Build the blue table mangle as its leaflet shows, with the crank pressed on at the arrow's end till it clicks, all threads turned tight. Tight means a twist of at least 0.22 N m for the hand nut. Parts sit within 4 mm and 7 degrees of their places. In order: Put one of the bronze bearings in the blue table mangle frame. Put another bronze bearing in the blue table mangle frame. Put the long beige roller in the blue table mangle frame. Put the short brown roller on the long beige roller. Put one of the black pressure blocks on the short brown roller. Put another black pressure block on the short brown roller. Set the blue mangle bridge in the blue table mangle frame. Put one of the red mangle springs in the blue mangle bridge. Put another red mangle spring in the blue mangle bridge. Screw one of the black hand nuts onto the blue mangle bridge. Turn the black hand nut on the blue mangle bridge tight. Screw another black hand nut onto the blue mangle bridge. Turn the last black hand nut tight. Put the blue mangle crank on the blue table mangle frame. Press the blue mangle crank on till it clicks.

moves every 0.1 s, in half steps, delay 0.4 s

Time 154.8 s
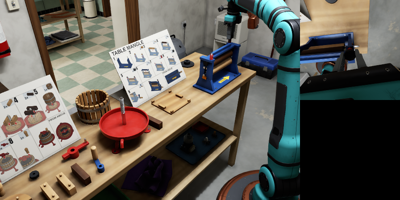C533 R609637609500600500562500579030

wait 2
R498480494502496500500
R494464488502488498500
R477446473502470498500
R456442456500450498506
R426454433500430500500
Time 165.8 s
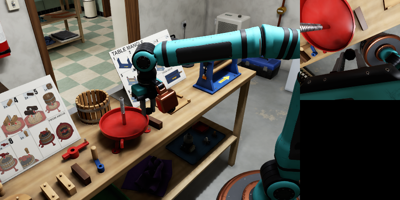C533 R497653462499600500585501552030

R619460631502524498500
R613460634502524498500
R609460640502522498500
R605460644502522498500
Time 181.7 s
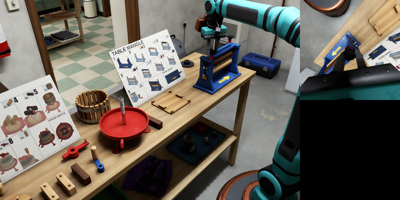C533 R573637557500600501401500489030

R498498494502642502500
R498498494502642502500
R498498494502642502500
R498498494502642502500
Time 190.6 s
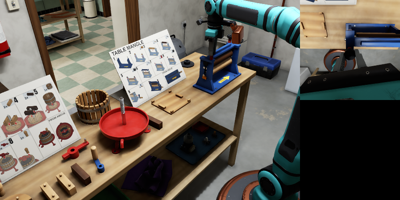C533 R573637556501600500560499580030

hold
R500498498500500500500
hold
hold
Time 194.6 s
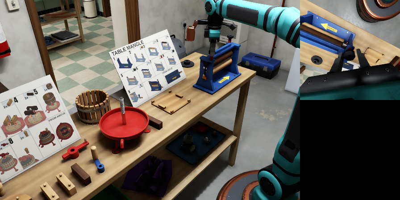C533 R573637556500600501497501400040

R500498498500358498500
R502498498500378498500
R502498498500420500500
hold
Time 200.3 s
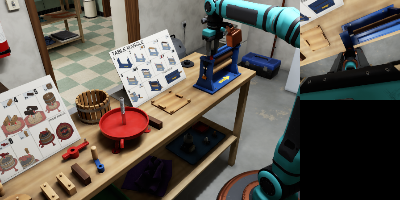C533 R573638557500600500577500564040

R500496498500354498500
R500496498500354498500
R500498498500354498500
R500498498502352500500
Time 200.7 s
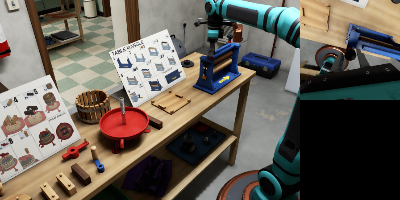C533 R573638556500600501518499598040

R502498498502352500500
R502498496502354500500
R502498496500354498500
R500498498500354498500
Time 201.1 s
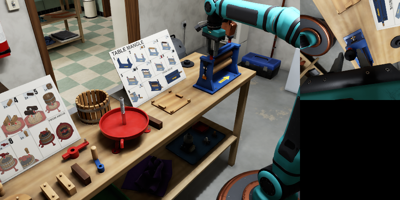C533 R573637556500600500440500580040

R500498498500354500500
R500498498500354500500
R502498498500354500500
R502496498500352500500
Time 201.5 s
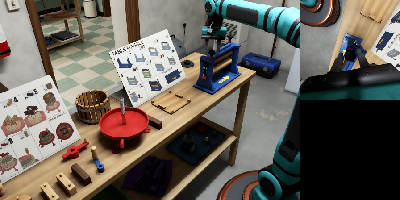C533 R573638556500600501400500509040

R500496498500352500500
R500496498500370500500
R500498498500414500500
R500498498500458500500
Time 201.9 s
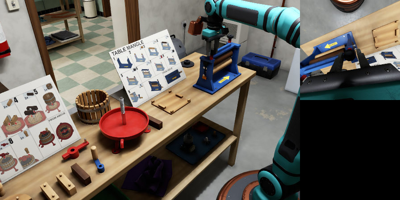C533 R573638556500600501426501433040

hold
R502498498500498500460
hold
hold
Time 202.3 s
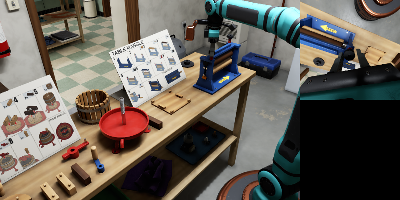C533 R573637556500600501484501401040

hold
R500498496500516500500
R500498494500558500500
R500498494500600500500
R500498494500630502500
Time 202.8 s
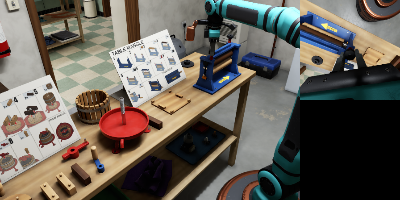C533 R573637557500600501486501401030

R500498494500640502500
R500498494500642502500
R500498494500644502500
R500498494500644502500
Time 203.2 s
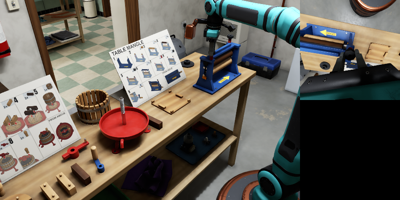C533 R573637557500600501455501411030

R500498494500644502500
R500498494500644502500
R500498494500644504500
R500498494500644504500
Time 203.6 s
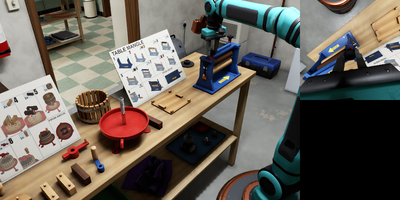C533 R573637557501600501405501470030

R498498494502642504500
R498498494500642502500
R498498494500642502500
R498498494500632502500
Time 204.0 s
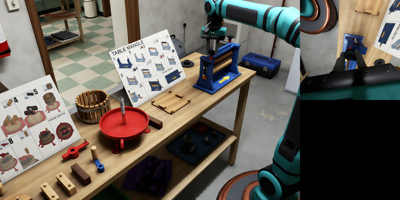C533 R573638557501600501412500548030

R498498494502614502500
R498498496502596502500
R498498496502586502500
R498498496502568502500
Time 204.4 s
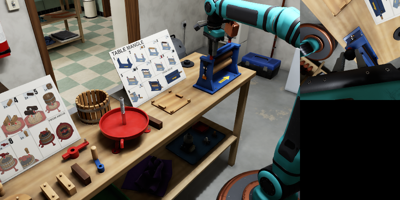C533 R573638557501600501473500596030

hold
R498498496502520502500
hold
hold
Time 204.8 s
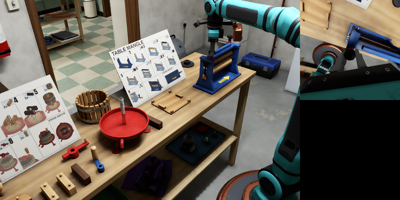C533 R573638557501600500526499596030

R500498498500500500500
hold
hold
hold
hold
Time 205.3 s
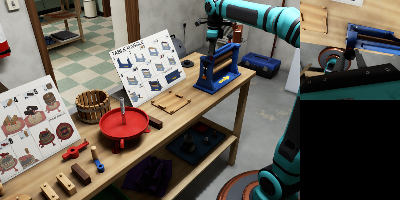C533 R573638557501600501537499593030

hold
hold
hold
hold
R500498498500500500511
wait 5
R500474496502502502500
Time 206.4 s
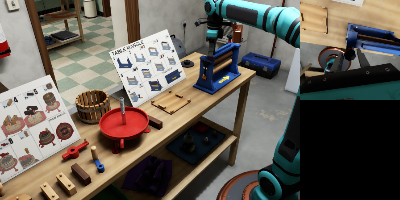C533 R573638557501600500537499593041

R496450492504496500500
R487422481508480498500
R469414467512462496500
R444436440516444495500
R419470413520432493500
R398506390522426491500
R388524380524424491500
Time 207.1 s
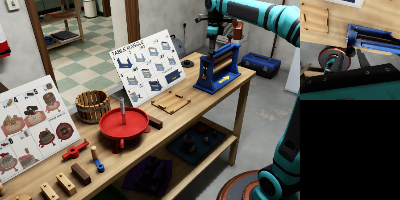C533 R572632556501600502535498594041

R385534376522424493500
R383538376522422493500
R381538375522422493500
R379538373522422493500
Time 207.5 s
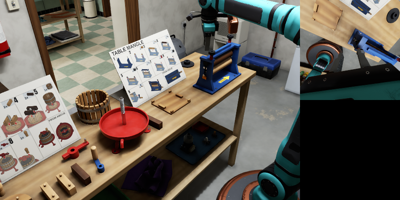C533 R561625544502599513501487599041

R379538373522424493500
R379538371520424495500
R379538371520424495500
R379536371520422493500
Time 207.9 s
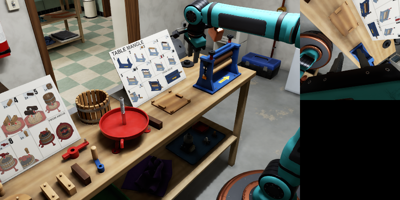C533 R543631524499597526459476588041

R379538371520422493500
R379538371520424493500
R379538369520424493500
R377538369520424493500
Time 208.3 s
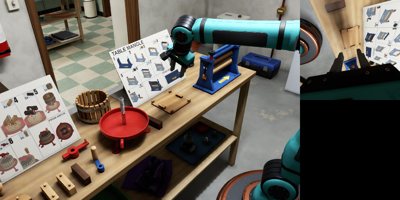C533 R523637504490593536425469559041

R377538369520422493500
R377538367520422493500
R377538367520422493500
R379538367520424493500
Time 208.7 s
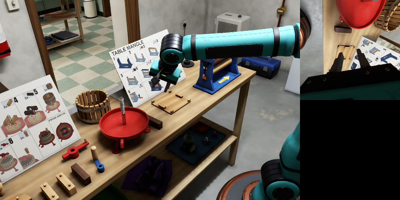C533 R503643483478589541407469518041

R379538367520424495500
R379540367520422495500
R379542367520422493500
R385548372520422493500
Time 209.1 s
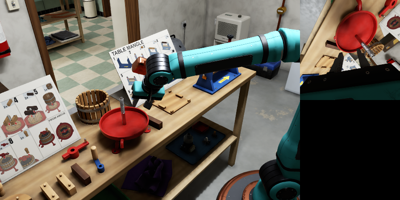C533 R483649462466585539407475474041

R398564384520422493500
R417580405520424493500
R444588434516436495500
R467584461512452496500
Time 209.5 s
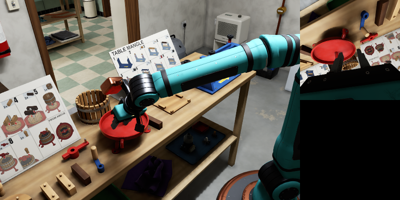C533 R464655440454583532426484434041

R487562483506472498500
R496538494
R500518500
hold
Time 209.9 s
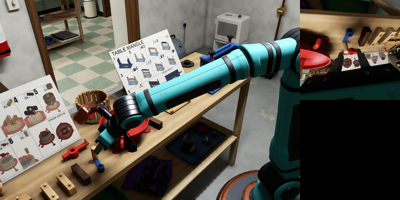C533 R449667423447582521459497409041

R502500500
hold
hold
hold
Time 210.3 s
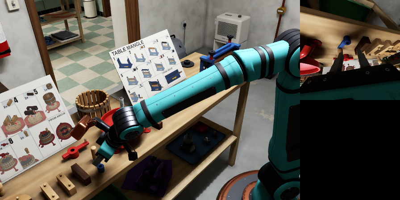C533 R447676421445582517471500404041

hold
hold
hold
R504496502
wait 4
R504514500
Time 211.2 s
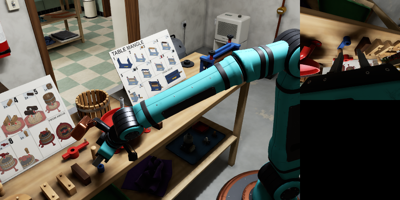C533 R447676421445582517471500404041

R504532502500498500500
R502556502
R502564504
R502556502
R504538502
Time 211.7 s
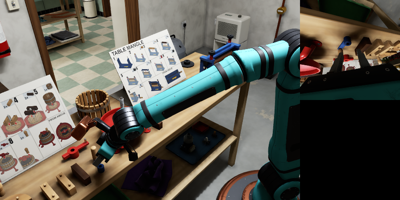C533 R447677421445582517471500404041

R504518500
hold
hold
hold
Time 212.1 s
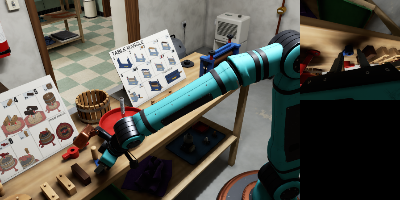C533 R447687422445582516471500404041

R502496500500500500460
R502496500500500500460
R502496500500500500462
hold
hold
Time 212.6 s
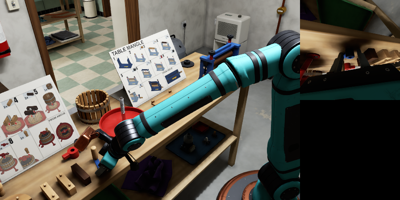C533 R447689422445582516471500404041

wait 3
R502472500
R502442500
R502402500502500500500
R506372502504500498500
R508356506512500492500
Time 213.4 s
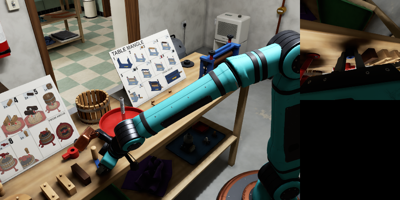C533 R447688422445582516471500404025

R512350512519500487500
R521352527521502481500
R530358541519506479500
R542374566513512476500
